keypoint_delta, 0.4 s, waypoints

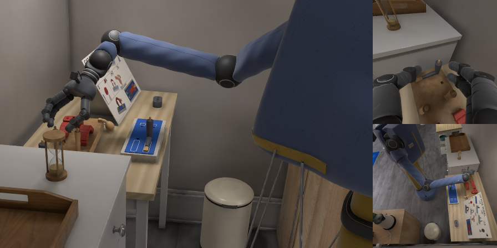R -368 628 1338, -38 60 -70, -88 -1 47, 62, tips 0 -43 177, 15 41 178, -15 41 178. Base. Camera 801, 3 41 91, 100 -6 0

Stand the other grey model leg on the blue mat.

R434502481549500503543501462i500500500m500500500 B500500500
